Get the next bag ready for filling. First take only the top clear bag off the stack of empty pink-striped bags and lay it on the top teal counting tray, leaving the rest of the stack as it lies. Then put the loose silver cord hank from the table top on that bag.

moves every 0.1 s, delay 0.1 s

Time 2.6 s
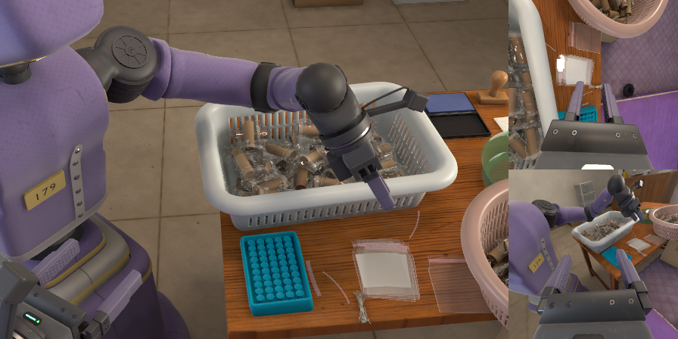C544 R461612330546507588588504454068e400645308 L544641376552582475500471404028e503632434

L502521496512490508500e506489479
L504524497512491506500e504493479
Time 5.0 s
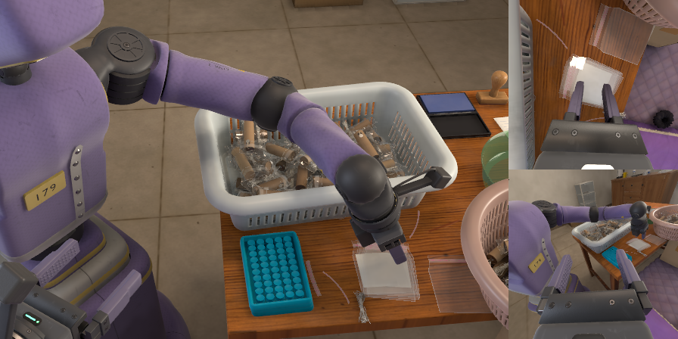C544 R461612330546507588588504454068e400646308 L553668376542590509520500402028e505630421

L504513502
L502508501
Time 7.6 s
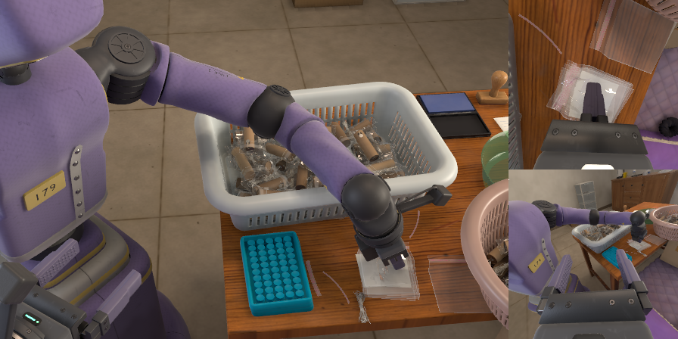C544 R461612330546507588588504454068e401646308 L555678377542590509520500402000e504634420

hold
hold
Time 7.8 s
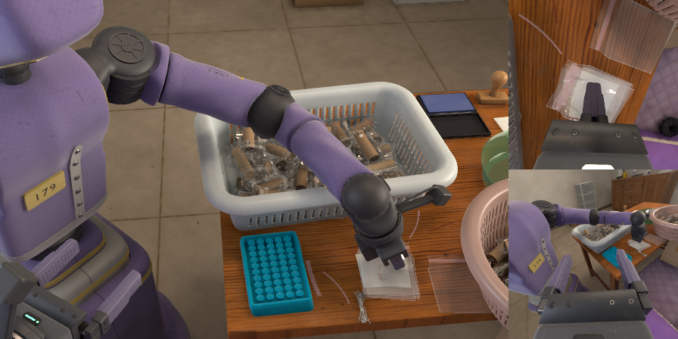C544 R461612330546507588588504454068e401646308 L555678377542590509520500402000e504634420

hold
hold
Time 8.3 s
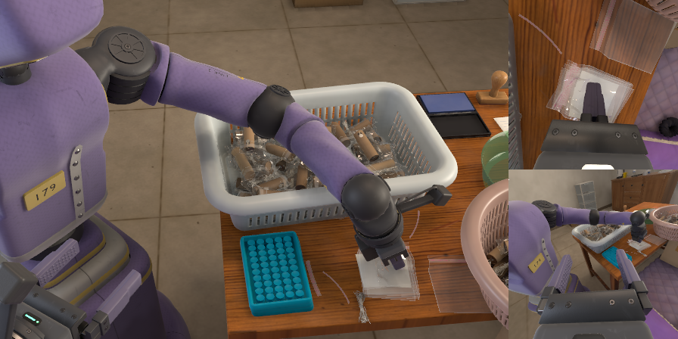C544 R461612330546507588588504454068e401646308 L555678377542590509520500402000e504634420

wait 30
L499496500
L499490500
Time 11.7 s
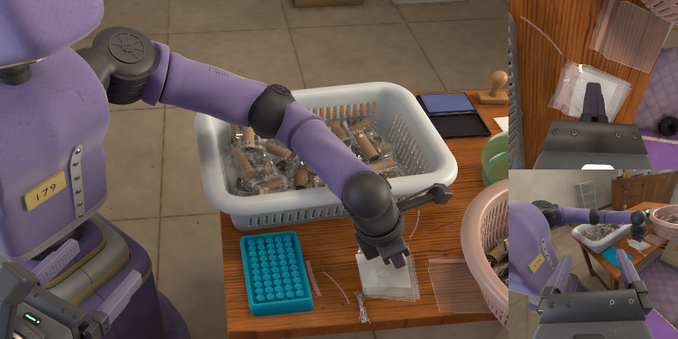C544 R461613330546507588588504454068e401646308 L555676377542591508520500402000e504633420

L482468500
L477473498
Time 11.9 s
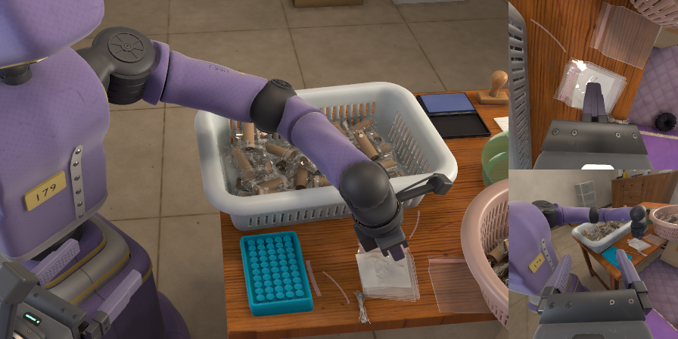C544 R461612330546507589589504454068e400646308 L553670377542590508520500402000e505631422

L479481499500500500500
L484488499
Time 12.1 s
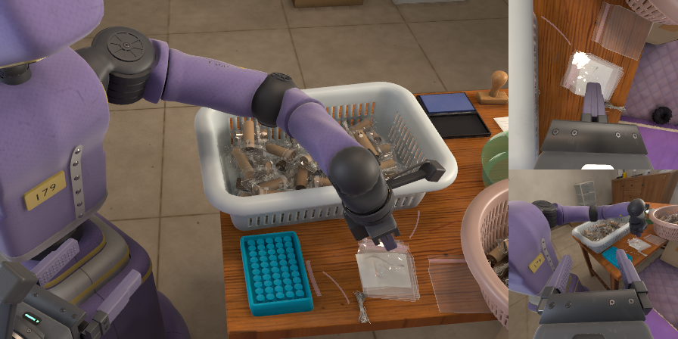C544 R461612330546507589589504454068e400646308 L550665376542590508520500402000e505629423

L490493500
hold
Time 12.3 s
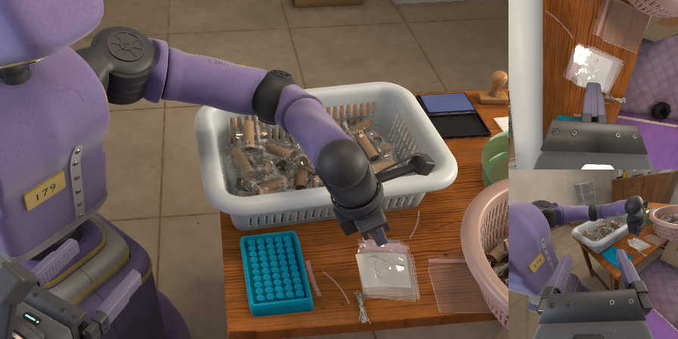C544 R461612330546507589589504454068e400646308 L545661376542590508520500402000e505629424

hold
hold
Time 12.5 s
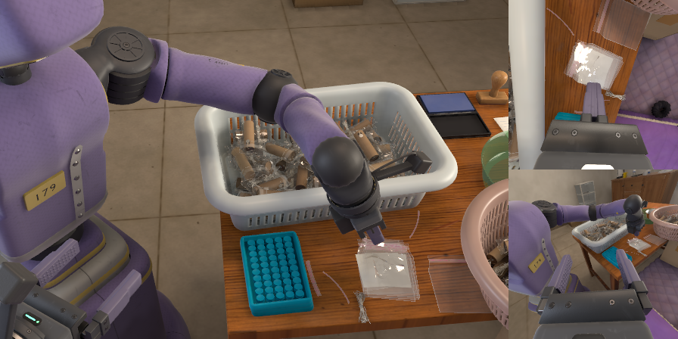C544 R461612330546507589588504454068e401646308 L544660376542590508520500402000e505629424

L503503501500502500526
L508508501500503500500
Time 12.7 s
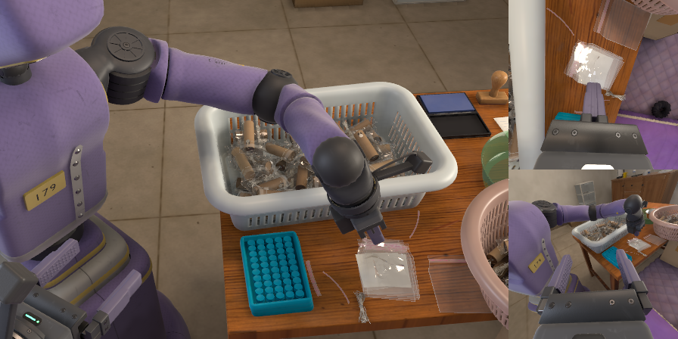C544 R461612330546507589588504454068e401646308 L544660376542590508519500402000e505629424

L514515501500505500500
L517519501500507500500
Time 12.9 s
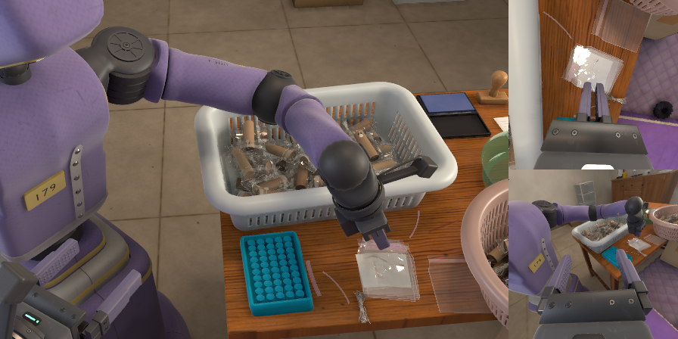C544 R461612330546507588588504454068e400646308 L547663376542591507517500401014e505629424

L516520502500507500500
L512519502500505499500
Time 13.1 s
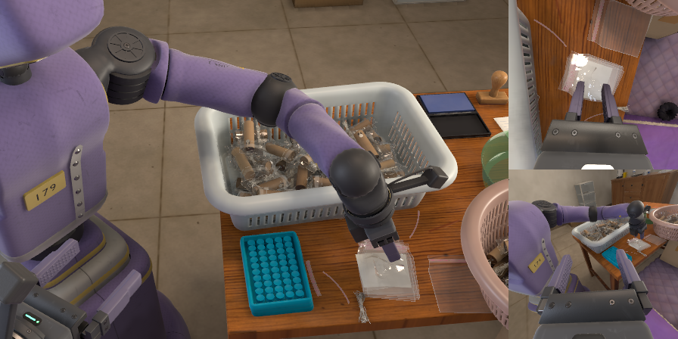C544 R461612330546507588588504454068e400646308 L550667376542591506513500401026e505630423

L507516501499503499500
L503513500
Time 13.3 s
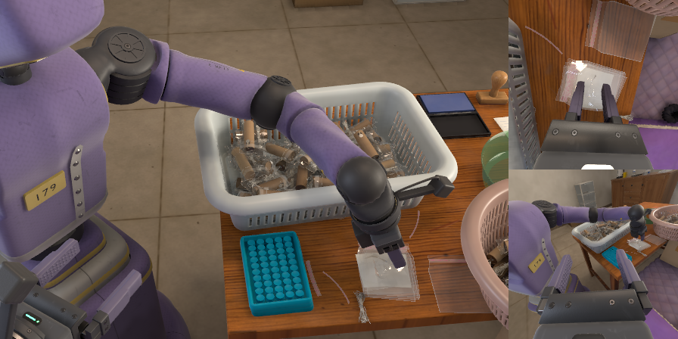C544 R461612330546507588588504454068e400646308 L553671376542591504509500400026e504631423

L501509500
L500505500
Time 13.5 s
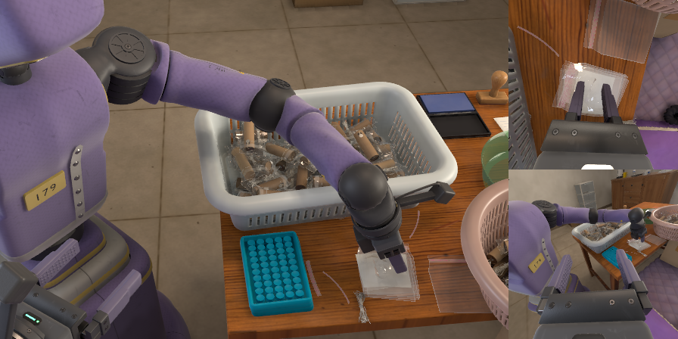C544 R461612330546507588588504454068e400646308 L555675376542591503507500400026e504632423

L499502501
hold
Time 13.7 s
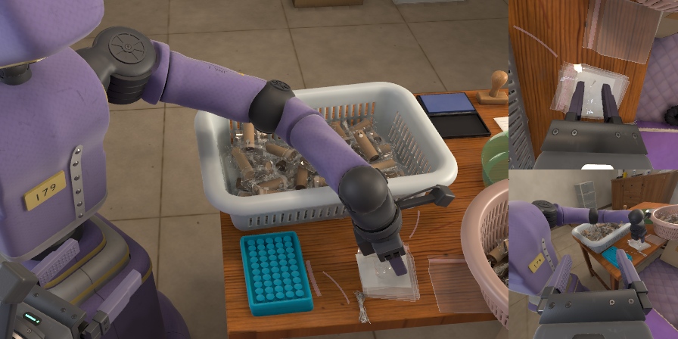C544 R461612330546507588588504454068e400646308 L555676376543590503507500400026e504633422

hold
hold
L499502501
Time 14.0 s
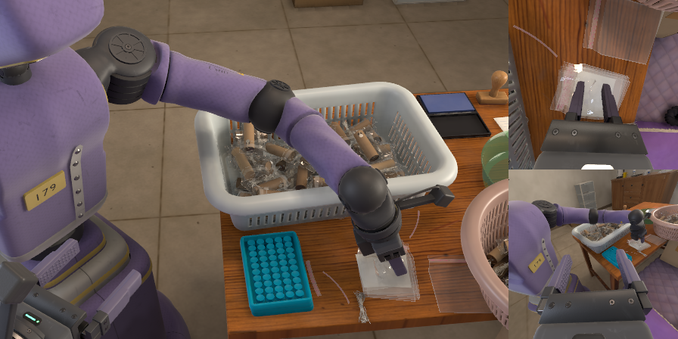C544 R461612330546507588588504454068e400646308 L555676376543590503507500400026e504633423

L499505501501500500500
L498504501
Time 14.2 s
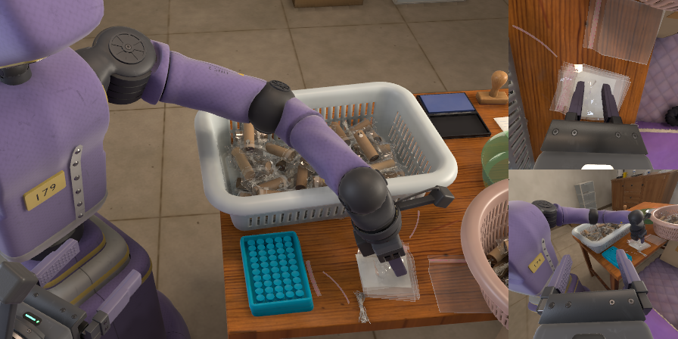C544 R461612330546507588588504454068e400646308 L555676376543590503507500400026e504633423

L498502500
hold
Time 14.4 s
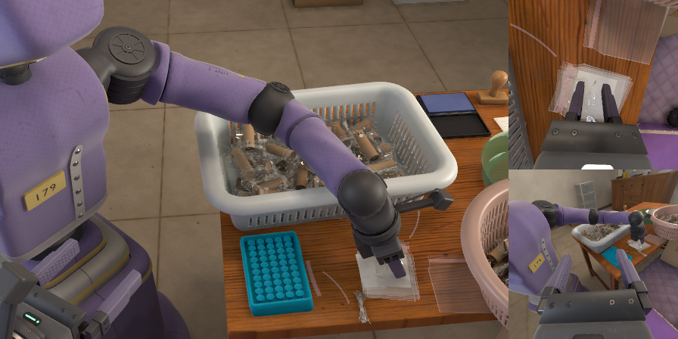C544 R461612330546507588588504454068e400646308 L555678376543590504507501400026e504634422

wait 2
L499500501500500500490
L499500501500500500490
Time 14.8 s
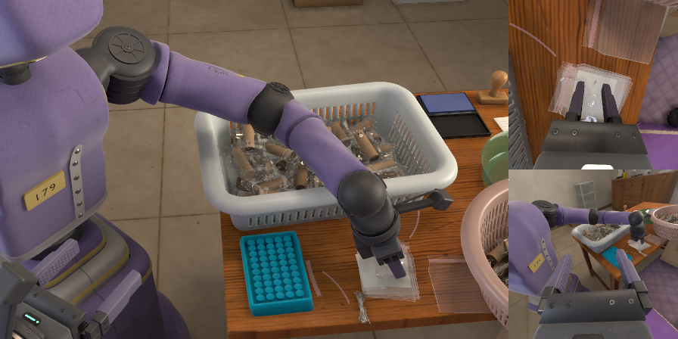C544 R461612330546507588588504454068e401646308 L555678376543590504507501400026e504634422

L499500501500500500490
L499500501500500500490
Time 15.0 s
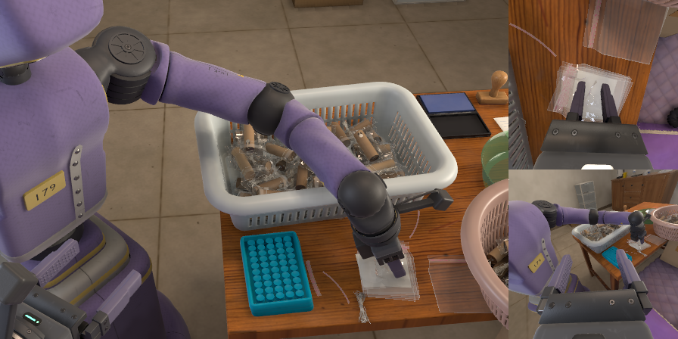C544 R461612330546507588588504454068e401646308 L555678376543590504507501400024e504634422

L499501501500500500492
L499500501500500500492
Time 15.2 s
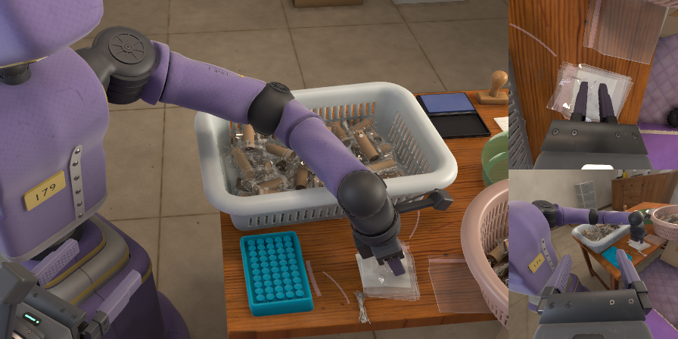C544 R461612330546507588588504454068e401646308 L555678376543590504507501400012e504634422

hold
L499500501500500500495
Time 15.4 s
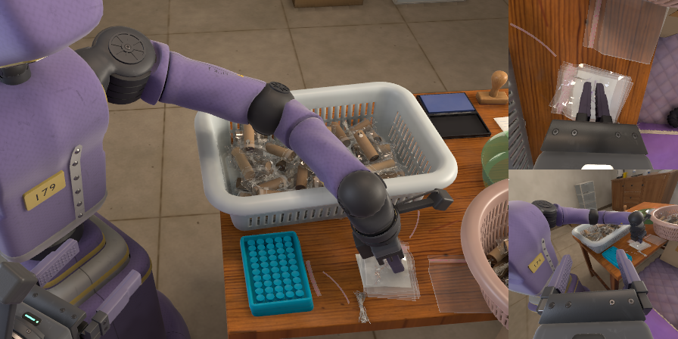C544 R461612330546507588588504454068e401646308 L555678376543590504507501400007e504634422

hold
hold
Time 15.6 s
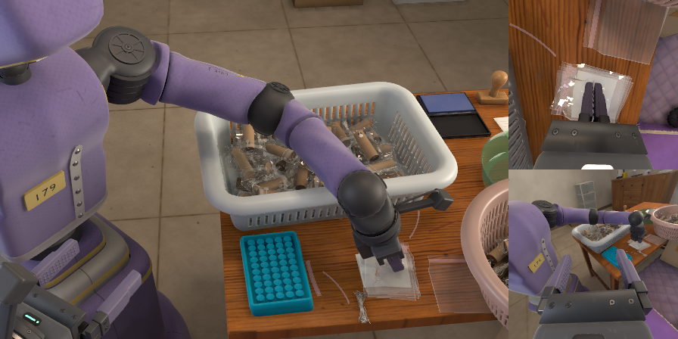C544 R461612330546507588588504454068e401646308 L555678376543590504507501400002e504634422

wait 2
L499494501
L498486501
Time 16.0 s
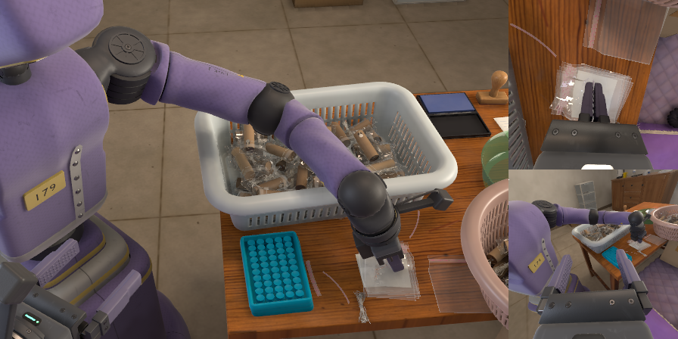C544 R461612330546507588588504454068e401646308 L555677376543590504507501400002e504634422

L492475500
L485467501
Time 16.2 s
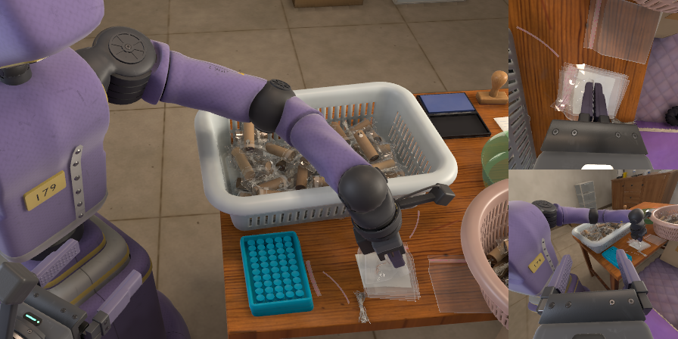C544 R461612330546507589588504454068e401646308 L554674376543590504507501400002e504633422

L479470501
L477477501
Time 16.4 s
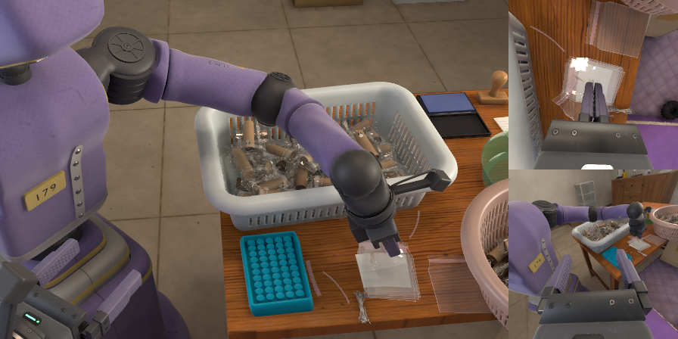C544 R461612330546507589589504454068e400646308 L551666376543590503507500400002e505630424

L481484501
L487490501
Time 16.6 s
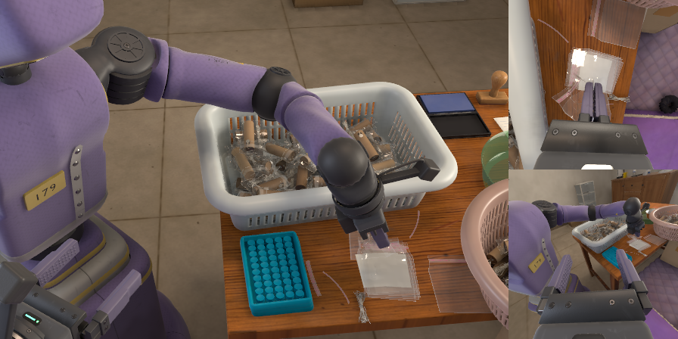C544 R461612330546507589589504454068e400646308 L546662376543590503507500400002e505629426

L493496500
hold
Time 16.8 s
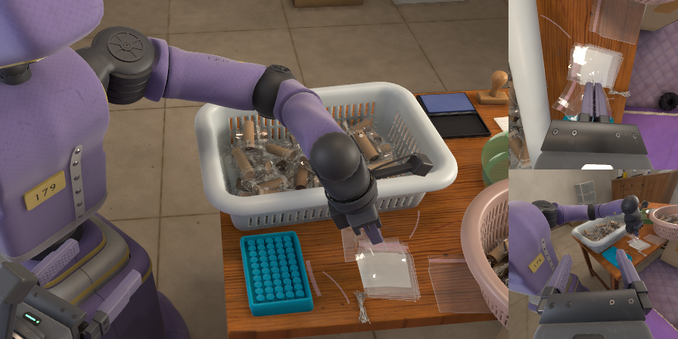C544 R461612330546507589589504454068e401646308 L544660376543590504507501400002e505629427

hold
L499499501
L498499501
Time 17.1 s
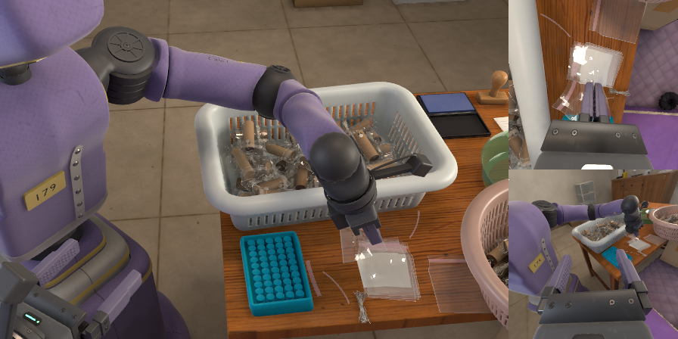C544 R461612330546507589588504454068e401646308 L544661376543590504507501400002e505629427

L492498499
L484498497500499500500
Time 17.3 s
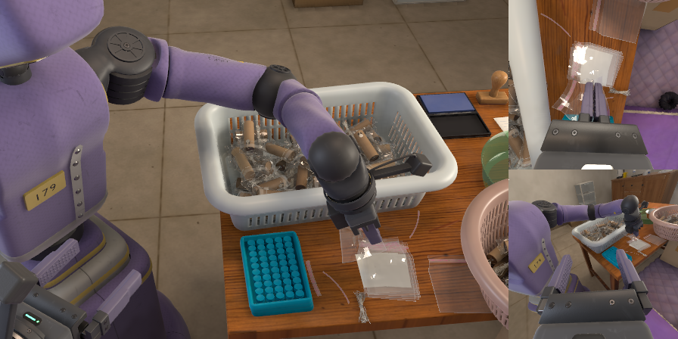C544 R461612330546507588588504454068e400646308 L543661376543590504507501400002e505629427

L472497495
L462496493499499500500e501497496
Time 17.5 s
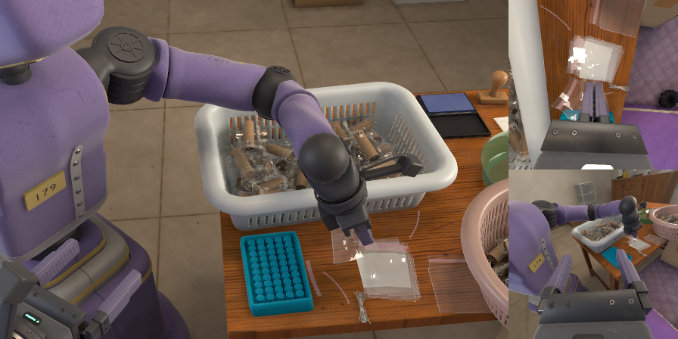C544 R461612330546507588588504454068e400646308 L540660376543590504508500400002e505629427

L457496492e503490494
L456497492500499501500e504488491
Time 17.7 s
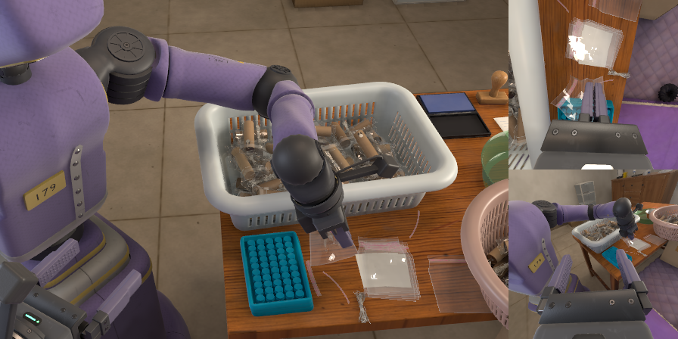C544 R461612330546507589589504454068e400645308 L530659373544590503509499400002e505629427

L459502493e503491488
L466508494500499501500e502494488
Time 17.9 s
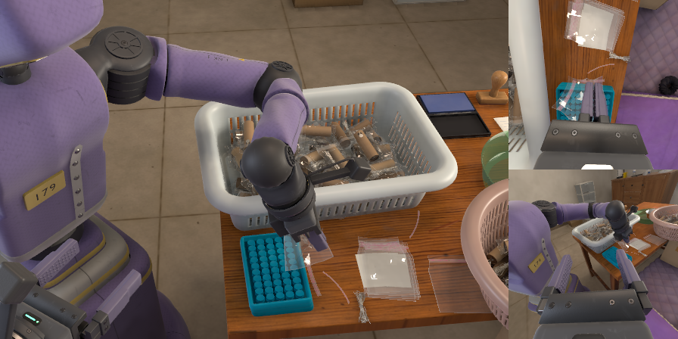C544 R461612330546507589589504454068e400646308 L521659371544590504509499400002e506626425

L477515496500499501500e501498490
L486520498e500501494
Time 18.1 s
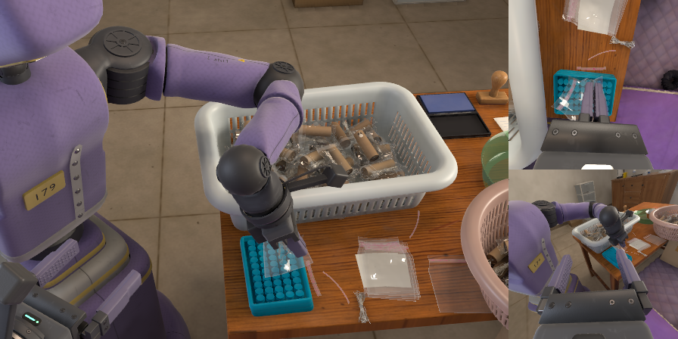C544 R461612330546507589589504454068e401645308 L514661370543590504510499401002e506625423

L493520500e500501497
L497516501
